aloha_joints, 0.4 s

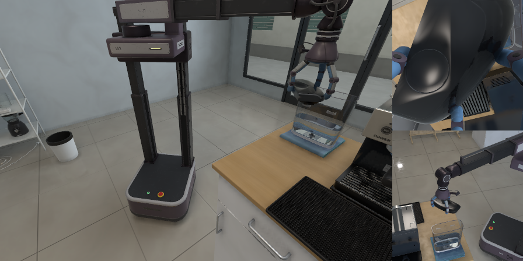R joints -65 185 220 0 -89 -20, 405 771 262, 0 2 -100, 8 100 2, 107, tips 0 -67 146, 51 29 147, -52 29 147. Torso joints 928. Camera 1079 489 482, -84 -15 -52, -17 99 -2
[-1.138, 0.185, 0.220, 0.004, -1.555, -0.350, 0.76, 0.000, -0.067, 0.146, 0.051, 0.029, 0.147, -0.052, 0.029, 0.147, 0.928]

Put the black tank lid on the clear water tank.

[-1.208, 0.199, 0.233, 0.014, -1.550, -0.656, 0.65, 0.000, -0.051, 0.147, 0.044, 0.019, 0.147, -0.043, 0.018, 0.147, 0.928]
